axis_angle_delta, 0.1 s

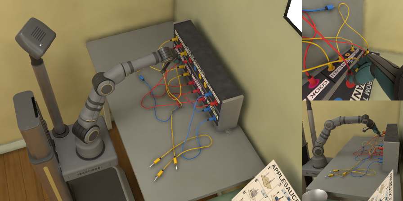R 618 159 167, 68 -16 -71, 4 98 -18, 1, tips 13 30 104, 13 51 105, 6 37 53. Base. Camera 9 -1135 1580, 20 61 -77, 94 -34 -2

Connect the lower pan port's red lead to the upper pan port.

position: 1.1 0.0 0.0; gripper: 0.0; thumb: 0.4 2.8 -1.4; index: 0.6 -2.8 -1.5; middle: 0.0 0.1 0.0
